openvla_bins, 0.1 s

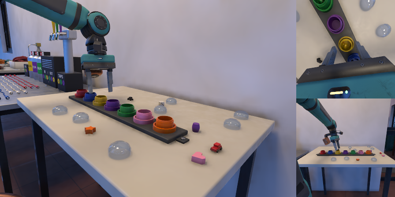R -170 -33 647, 8 100 3, -86 9 -50, 60. Camera 191, 4 -97 -23

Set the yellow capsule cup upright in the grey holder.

128 127 128 127 138 130 139
